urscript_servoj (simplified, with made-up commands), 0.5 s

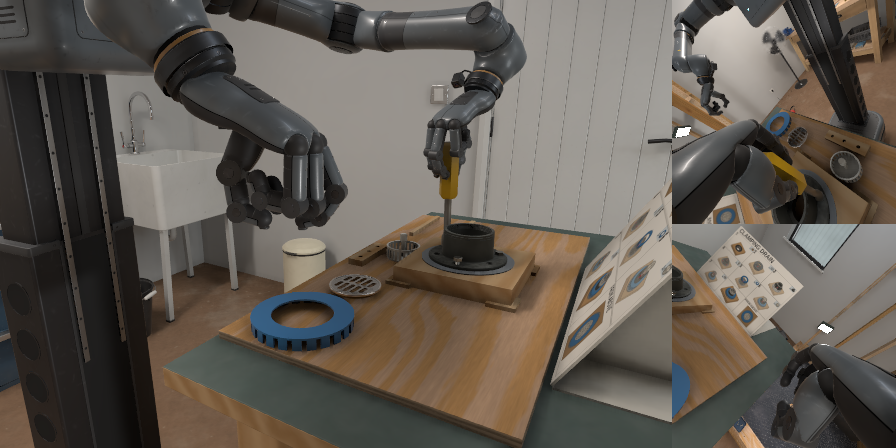R joints 80 86 -99 123 -131 41 -112, 482 -203 204, 1 0 -100, 99 16 0, 9, tips 17 29 107, 25 64 109, 6 44 75, -13 40 67. L joints 46 64 -48 86 114 -87 -94, 524 277 192, 1 -1 -100, 48 88 0, 20, tips 17 -28 123, 25 -63 124, 6 -66 125, -14 -43 56. Torso joints 857. Base. Camera 690 -535 319, -41 87 -27, 91 42 0
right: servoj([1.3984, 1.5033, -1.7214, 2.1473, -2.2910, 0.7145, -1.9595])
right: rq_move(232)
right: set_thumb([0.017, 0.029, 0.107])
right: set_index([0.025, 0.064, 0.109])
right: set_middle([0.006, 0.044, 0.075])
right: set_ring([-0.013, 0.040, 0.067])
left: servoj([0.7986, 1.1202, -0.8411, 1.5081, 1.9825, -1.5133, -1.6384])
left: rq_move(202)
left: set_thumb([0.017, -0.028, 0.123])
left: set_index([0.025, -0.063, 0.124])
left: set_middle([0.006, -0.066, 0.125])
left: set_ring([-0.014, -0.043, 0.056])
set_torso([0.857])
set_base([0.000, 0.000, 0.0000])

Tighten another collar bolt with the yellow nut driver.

right: servoj([1.3976, 1.5014, -1.7209, 2.1484, -2.2938, 0.7163, -1.9561])
right: rq_move(231)
right: set_index([0.026, 0.064, 0.109])
left: servoj([0.9259, 0.9875, -0.9379, 1.3710, 1.8940, -1.7838, -2.0024])
left: rq_move(242)
left: set_thumb([0.018, -0.050, 0.116])
left: set_index([0.024, -0.054, 0.121])
left: set_middle([0.006, -0.052, 0.120])
left: set_ring([-0.013, -0.042, 0.056])
set_base([0.000, 0.000, -0.0003])
